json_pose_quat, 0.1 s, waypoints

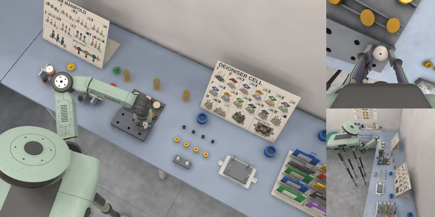R 542 -226 49, 0 0 -100, 17 -99 0, 38. Base. Camera -63 -516 1771, 38 12 -92, 25 -97 -2
{"arm": {"position": [0.542, -0.226, 0.049], "rotation": [0.001, -0.997, -0.083, -0.002], "gripper": 0.038}, "base": [0.000, 0.000, 0.000]}

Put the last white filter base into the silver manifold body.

{"arm": {"position": [0.545, -0.220, 0.080], "gripper": 0.034}, "base": [0.000, 0.000, 0.001]}
